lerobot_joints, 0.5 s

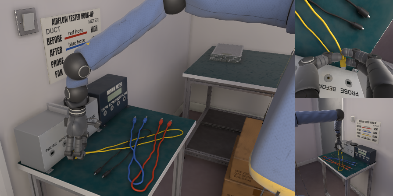R joints 95 -4 -121 79 -57 9 52, 765 211 46, 2 5 -100, -55 83 3, 3, tips 0 -17 158, 15 3 159, -15 15 160. Torso joints 760. Camera 17 696 685, 59 -69 -42, -76 -65 1
{"j1.pos": 94.7, "j2.pos": -4.0, "j3.pos": -120.8, "j4.pos": 79.1, "j5.pos": -57.3, "j6.pos": 9.0, "j7.pos": 51.6, "grip.pos": 2, "thumb_x.pos": 0.0, "thumb_y.pos": -17.0, "thumb_z.pos": 158.1, "index_x.pos": 15.2, "index_y.pos": 2.7, "index_z.pos": 159.2, "middle_x.pos": -15.2, "middle_y.pos": 15.0, "middle_z.pos": 160.1, "t1.pos": 760.4}

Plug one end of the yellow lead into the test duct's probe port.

{"j1.pos": 94.1, "j2.pos": -6.8, "j3.pos": -116.7, "j4.pos": 76.3, "j5.pos": -61.8, "j6.pos": 8.1, "j7.pos": 71.0, "grip.pos": 0, "thumb_x.pos": 0.0, "thumb_y.pos": -4.2, "thumb_z.pos": 151.2, "index_x.pos": 15.2, "index_y.pos": -6.7, "index_z.pos": 154.2, "middle_x.pos": -15.2, "middle_y.pos": 2.1, "middle_z.pos": 154.5, "t1.pos": 749.2}
